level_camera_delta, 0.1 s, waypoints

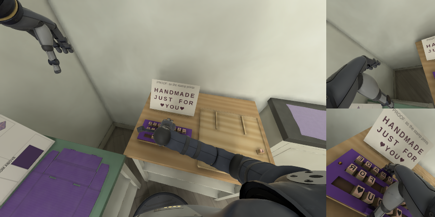R 5 635 351, -2 100 6, 24 -5 97, 96, tips 17 -25 117, 21 118 116, 4 118 121, -12 118 115, -28 107 101. L -300 190 357, 0 100 0, 21 0 -98, 96, tips 15 12 123, 21 -106 124, 4 -106 125, -13 -107 122, -28 -104 102. Base. Camera 666, 0 77 64, 100 0 0

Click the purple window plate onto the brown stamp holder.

R501520501499500499500t499518506i499486505m500487502r499495502l500501499 L500501499500500500500 B500500500
